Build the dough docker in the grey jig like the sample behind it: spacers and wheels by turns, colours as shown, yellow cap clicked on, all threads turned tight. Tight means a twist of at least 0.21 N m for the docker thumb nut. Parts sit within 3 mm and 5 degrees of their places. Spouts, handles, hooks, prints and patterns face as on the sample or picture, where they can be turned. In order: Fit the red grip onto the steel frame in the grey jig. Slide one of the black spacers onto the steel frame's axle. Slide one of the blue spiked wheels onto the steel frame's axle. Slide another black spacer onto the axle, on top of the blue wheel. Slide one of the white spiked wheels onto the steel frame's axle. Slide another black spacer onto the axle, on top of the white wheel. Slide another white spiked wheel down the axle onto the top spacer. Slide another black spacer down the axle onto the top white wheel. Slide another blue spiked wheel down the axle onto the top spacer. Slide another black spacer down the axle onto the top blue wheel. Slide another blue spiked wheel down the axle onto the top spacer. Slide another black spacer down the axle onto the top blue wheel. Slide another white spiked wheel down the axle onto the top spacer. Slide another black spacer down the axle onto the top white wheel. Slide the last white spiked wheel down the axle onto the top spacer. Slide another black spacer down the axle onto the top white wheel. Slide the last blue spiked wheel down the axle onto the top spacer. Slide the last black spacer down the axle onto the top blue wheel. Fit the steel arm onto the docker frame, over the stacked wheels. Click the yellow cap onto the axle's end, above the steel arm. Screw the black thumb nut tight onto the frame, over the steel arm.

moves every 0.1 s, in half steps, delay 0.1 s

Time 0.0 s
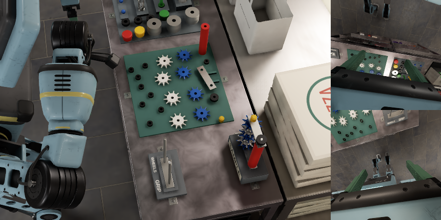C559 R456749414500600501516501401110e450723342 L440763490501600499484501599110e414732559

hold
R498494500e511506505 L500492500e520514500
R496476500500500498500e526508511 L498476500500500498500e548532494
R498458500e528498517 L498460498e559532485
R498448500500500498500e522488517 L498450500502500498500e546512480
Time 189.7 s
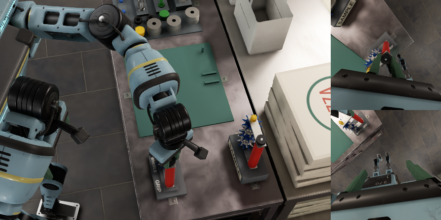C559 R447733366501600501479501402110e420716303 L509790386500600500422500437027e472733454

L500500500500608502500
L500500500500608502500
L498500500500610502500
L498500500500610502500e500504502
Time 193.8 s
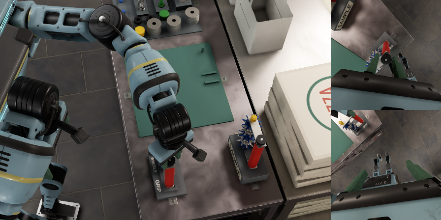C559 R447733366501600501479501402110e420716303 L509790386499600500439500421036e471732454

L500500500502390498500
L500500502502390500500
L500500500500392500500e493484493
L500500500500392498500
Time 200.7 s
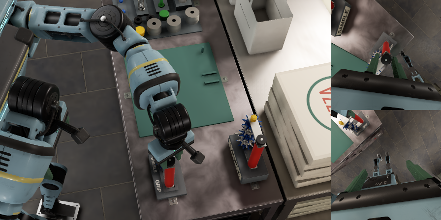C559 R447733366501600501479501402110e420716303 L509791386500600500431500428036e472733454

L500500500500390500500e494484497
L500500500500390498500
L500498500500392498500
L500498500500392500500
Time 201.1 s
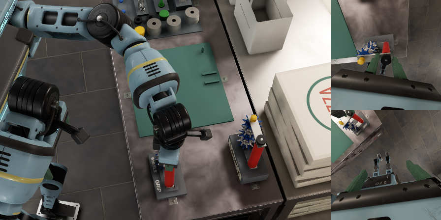C559 R447733366501600501479501402110e420716303 L509791386500600500504500400036e471730453

L500500500502390500500
L500500500502390500500
L500500500500392500500
L500500500500392498500
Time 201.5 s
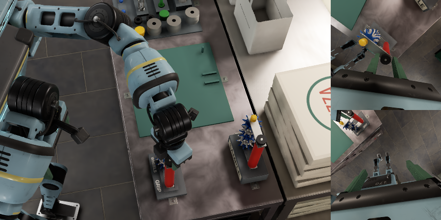C559 R447733365501600501479501402110e420716303 L509790386500600500575500434036e469728452

L500500500502416500500
L500500500500458500500
L500500500500488500500
hold
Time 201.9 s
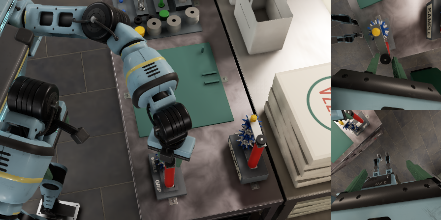C559 R447733365501600501479501402110e420716303 L509791386500600500595500467035e469727451

hold
L500500500500500500464
hold
hold
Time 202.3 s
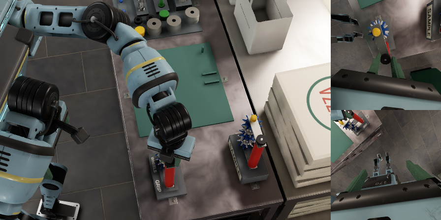C559 R447733366501600501479501402110e420716303 L509790386500600500595500468026e469727451

hold
L500500500500526500500e498496498
L500500500500568500500
L500500500500598500500
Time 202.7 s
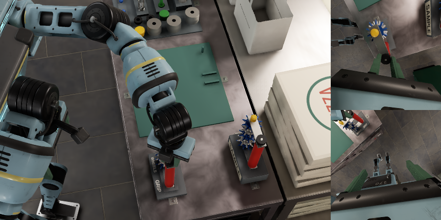C559 R447733366501600501479501402110e420716303 L509790386500600500585500447026e469727451

L500500500500608502500
L500500500500608502500
L500500500500608502500
L498500500500610502500
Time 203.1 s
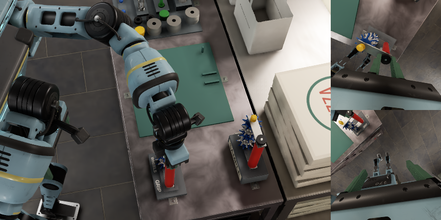C559 R447733366501600501479501402110e420716303 L509790386501600500531500405026e470729453

L498500500500610502500
L498500500500610504500
L498500502500610504500
L500500502500608502500
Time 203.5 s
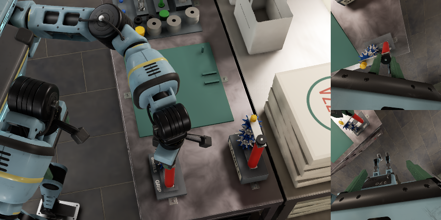C559 R447733366501600501479501402110e420716303 L509790386500600499444500417026e472733454

L500500502500608500500e502504502
L500500502500610500500
L500500500500610502500
L500500500500610502500
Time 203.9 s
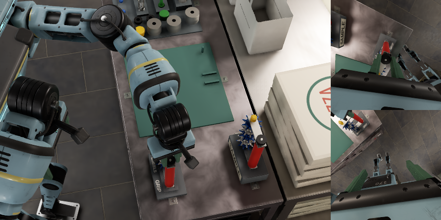C559 R447733365501600501479501402110e420716303 L509790386500600500401500483026e472735454

L500500500500610500500
L498500500500610500500
L500500500500608500500
L500500500500608502500
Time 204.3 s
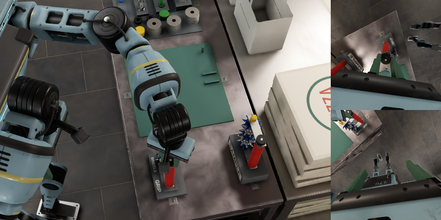C559 R447733366501600501479501402110e420716303 L509791386500600500420501559026e473737455

L500500500500610502500
L500500500500610502500
L500500500500610502500e500502496
L500500500500610502500
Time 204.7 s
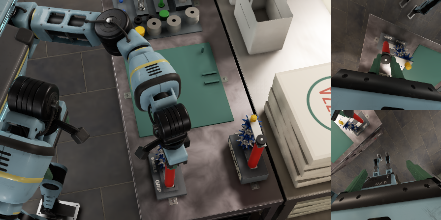C559 R447733366501600501479501402110e420716303 L509791386500600499477501597026e474739455

L498502500502610500500
L498502500502608500500
L500500502500608502500
L500500502500586502500
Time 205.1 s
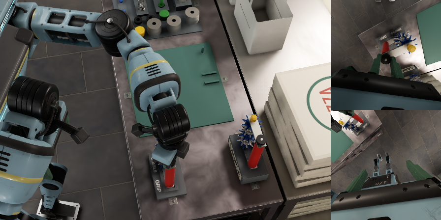C559 R446733366501600501479501402110e420716303 L509791386500600499563501578026e474741455

L500500502502542500500
L500500500502512500500
hold
hold
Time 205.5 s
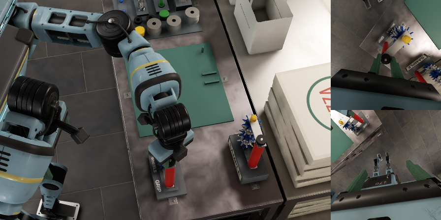C559 R447733366501600501479501402110e420716303 L509791386500600499576501564026e474741455

L500500500502500500510
hold
hold
hold
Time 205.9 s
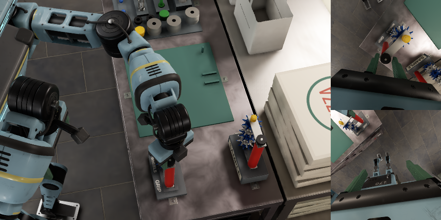C559 R447733366501600501479501402110e420716303 L509791386500600500576500564036e474741455

L500500500500476500500
L500500500500432500500
L500500500502402500500
L500500500502392500500
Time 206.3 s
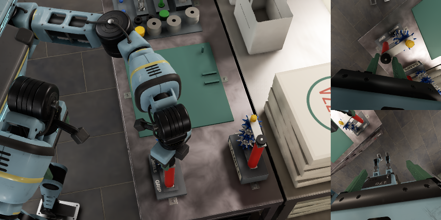C559 R447733366501600501479501402110e420716303 L509791386500600500543500590036e474741455

L500500500500392498500e498486500
L500500500500392498500
L500500502500390500500
L500502500500390500500
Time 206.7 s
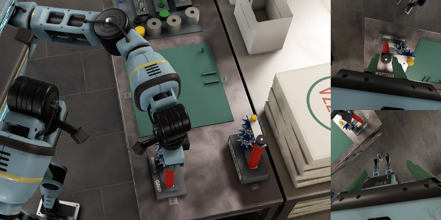C559 R447733366501600501479501402110e420716303 L509791386500600500475500597036e473739455

L500500500502390498500
L500500500502392498500
L500500500500392500500
L500500500500390500500
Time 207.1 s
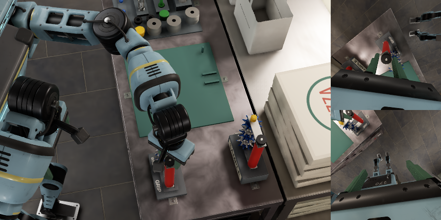C559 R447733366501600501479501402110e420716303 L509791386500600500408500540036e473737455

L500500500500390500500e496484499
L500500500500392498500
L498498500502392498500
L500498500502392500500
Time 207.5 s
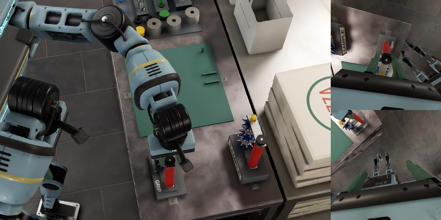C559 R447733366501600501479501402110e420716303 L509791386500600500408500461036e472734454

L500500500500390500500
L500502500500390498500
L500500500502392498500
L500500500502392500500
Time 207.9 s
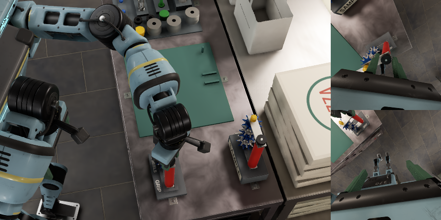C559 R447733366501600501479501402110e420716303 L509791386500600500464500407036e471732454

L500498500500390500500
L500500500500390498500e493482495
L500500500502392498500
L500500500502392500500
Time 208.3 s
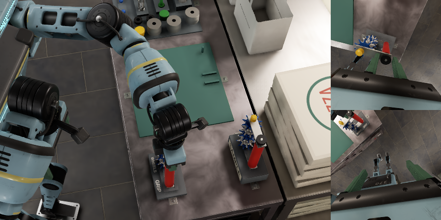C559 R447733366501600501479501402110e420716303 L509791386500600500542500409036e470729452

L500500500500390500500
L500500500500390498500
L500500500500416498500
L500500500500458500500
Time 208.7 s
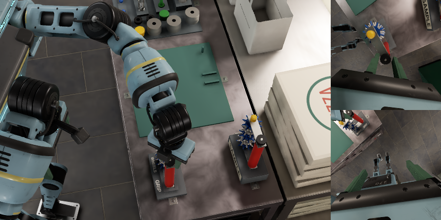C559 R447733366501600501479501402110e420716303 L509791386500600500590500457036e469727452

hold
hold
hold
L500500500500500500464
hold
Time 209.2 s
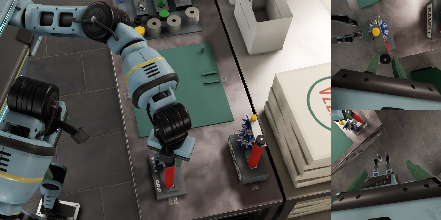C559 R447733366501600501479501402110e420716303 L509791386500600500594500467036e469727452

hold
hold
L500500500500524500500
L500500500500566500500
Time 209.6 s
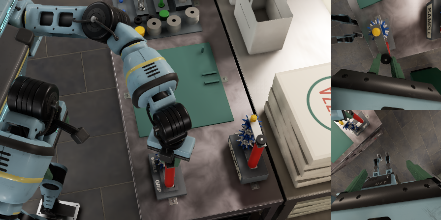C559 R447733366501600501479501402110e420716303 L509791386500600500594500465027e469727452

L500500500500596502500
L500500500500606502500
L500500500500606502500e502508502
L498500500500606502500
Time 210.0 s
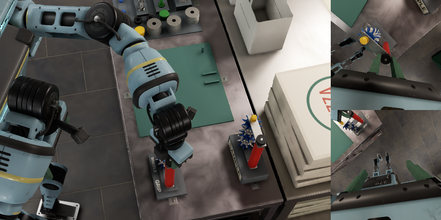C559 R447733366501600501479501402110e420716303 L509791386500600500550500413027e470730453

L498500500500608502500
L498500500500608502500
L500500500500606500500
L500500500500606500500
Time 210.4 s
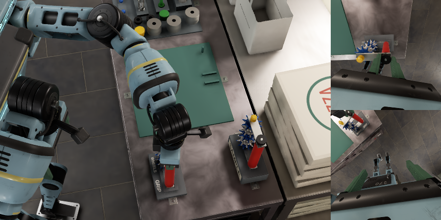C559 R447733366501600501479501402110e420716303 L509791386500600500474500404027e471732454

L500500500500606502500
L502500500500606502500
L500500500500608502500
L500500500500608502500
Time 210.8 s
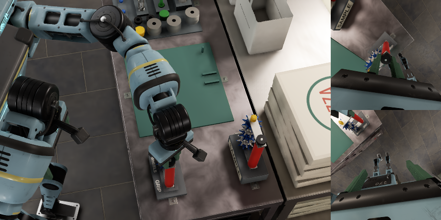C559 R447733366501600501479501402110e420716303 L509791386500600500419500442027e472735454

L500500500500608502500
L500500500498606502500e502504502
L498500500498606502500
L498500500500606502500
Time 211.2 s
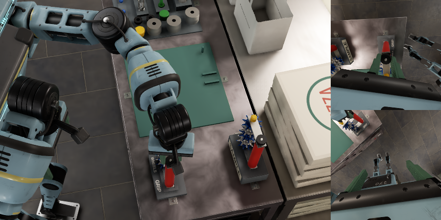C559 R447733366501600501479501402110e420716303 L509791386500600500404500527027e473737455

L498500500500608502500
L498500500500608502500
L498500500500606502500
L498500500500606502500
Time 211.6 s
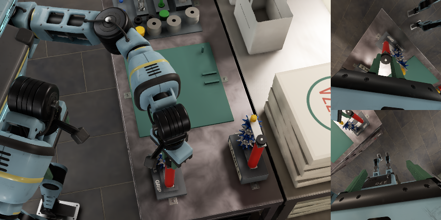C559 R447733366501600501479501402110e420716303 L509791386501600499451501587027e474739455

L500500500502590502500
L500500500502562502500
L500500502502540502500
L500500502502532500500
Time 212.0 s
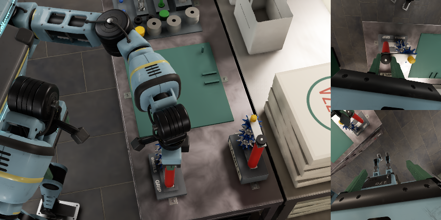C559 R447733366501600501479501402110e420716303 L509791386500600499506501600027e474740455

L500500502502528500500
L500500502502526500500
L500500500502524500500
L500500500502524500500
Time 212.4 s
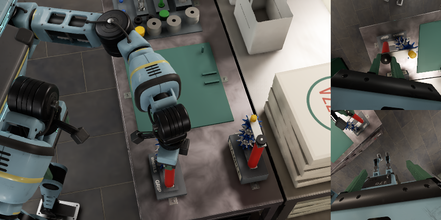C559 R447733366501600501479501402110e420716303 L509791386500600499524501597027e474741455

L500500500502524500500
L500500502502524500500
L500500502502520500500
L502500500500514500500
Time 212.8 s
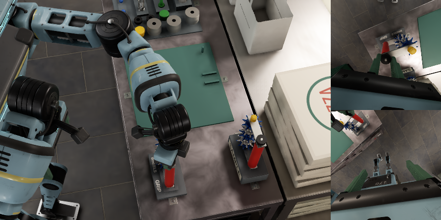C559 R447733366501600501479501402110e420716303 L509791386500600500540500592027e474741455

L502500500500510500500
L500500500502510500500
L500500500500500500500
hold
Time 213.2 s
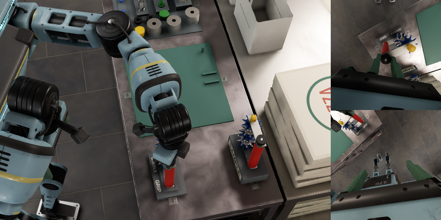C559 R447733366501600501479501402110e420716303 L509791386500600500547501588027e474741455

hold
hold
hold
L500500500500506500500
L500500500500512500500
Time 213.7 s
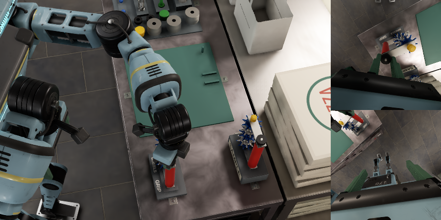C559 R447733366501600501479501402110e420716303 L509791386500600500547500588027e474741455

L500500500500516500500
L500500500500518500500
hold
hold
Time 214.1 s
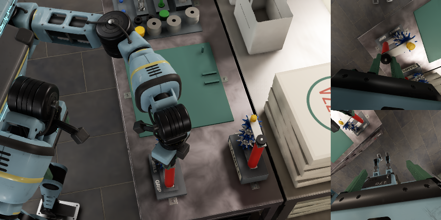C559 R447733366501600501479501402110e420716303 L509791386499600500555501584027e474741455

hold
L500500500500504500518
hold
hold
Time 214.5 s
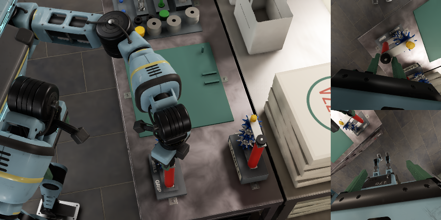C559 R447733366501600501479501402110e420716303 L509791386500600500556501583045e474741455

hold
L500492500
L502476500
L500452504
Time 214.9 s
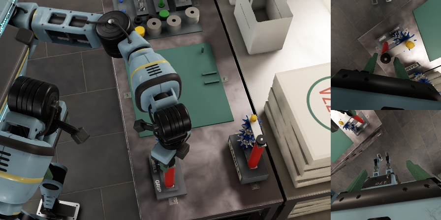C559 R447733366501600501479501402110e420716303 L509789386500600500556501583045e474740455

L497434510
L493432527
L490446550
L489464556
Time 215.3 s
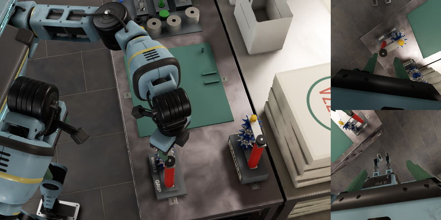C559 R446733365501600501479501402110e420716303 L508776392500600500556500583045e474734460

L491476545
L495486525
L497494508
hold
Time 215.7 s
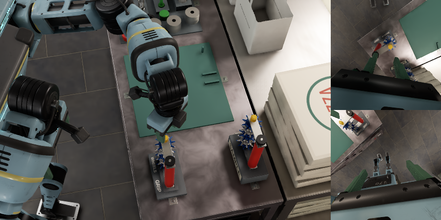C559 R447733366501600501479501402110e420716303 L506772398500600500556501583045e474732467

hold
hold
hold
hold
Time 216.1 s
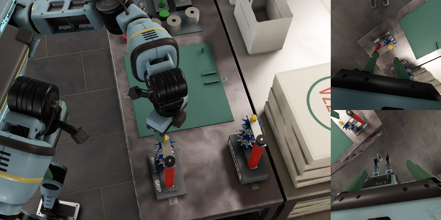C559 R447733366501600501479501402110e420716303 L506772398500600500556501583045e474732467

hold
hold
hold
hold
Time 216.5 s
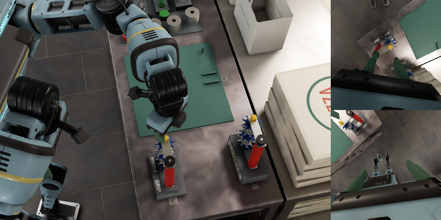C559 R447733366501600501479501402110e420716303 L506772398500600500556501583045e474732467

done
